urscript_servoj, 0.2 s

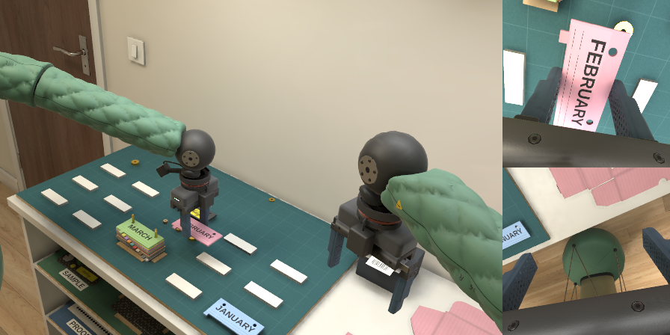R joints 107 39 -84 113 -71 99 -103, 651 -85 1091, 0 0 -100, 0 -100 0, 110. L joints -44 120 38 119 104 -71 -31, 653 378 899, 0 0 -100, 98 20 0, 49. Torso joints 526. Camera 144 -369 1606, 58 64 -51, 77 -64 6
servoj([1.8712, 0.6837, -1.4724, 1.9804, -1.2450, 1.7355, -1.8061]) # right
rq_move(0) # right
servoj([-0.7661, 2.0917, 0.6621, 2.0851, 1.8103, -1.2361, -0.5446]) # left
rq_move(141) # left
set_torso([0.526])

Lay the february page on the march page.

servoj([1.8710, 0.6843, -1.4726, 1.9801, -1.2452, 1.7359, -1.8071]) # right
servoj([-0.6833, 1.9705, 0.6031, 2.1354, 1.7650, -1.3037, -0.5845]) # left
rq_move(153) # left
